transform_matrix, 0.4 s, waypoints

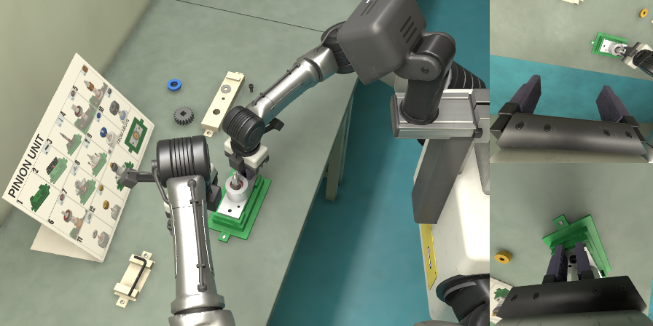R 437 -297 68, 0 0 -100, -82 57 0, 18. L 492 6 399, 4 -8 -100, -29 -96 6, 94. Base. Camera 320 497 1285, 9 -55 -83, -100 -6 -6
right matrix: -0.571 -0.821 0.003 0.437 -0.821 0.571 0.001 -0.297 -0.003 -0.001 -1.000 0.068; gripper: 0.018
left matrix: 0.957 -0.287 0.042 0.492 -0.283 -0.956 -0.076 0.006 0.062 0.061 -0.996 0.399; gripper: 0.094
base: 0.000 0.000 0.000

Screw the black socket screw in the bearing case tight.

right matrix: 0.184 -0.983 0.000 0.447 -0.983 -0.184 0.002 -0.299 -0.002 0.000 -1.000 0.068; gripper: 0.000
